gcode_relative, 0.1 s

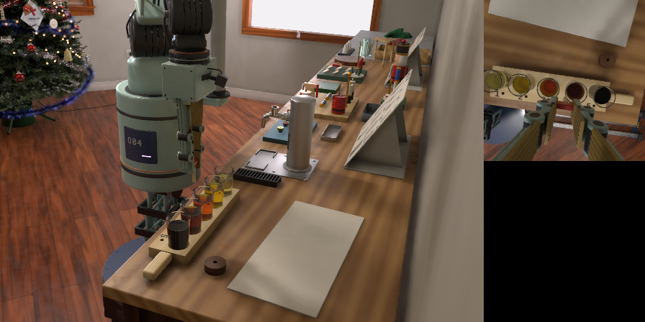R 487 368 999, 2 2 -100, 100 3 2, 26. Camera 1455 858 1489, -85 -32 -41, -36 93 4

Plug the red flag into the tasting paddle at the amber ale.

G91 G1 X-9.4 Y-8.6 Z-5.8 A0.0 B0.0 C0.0 S12.4
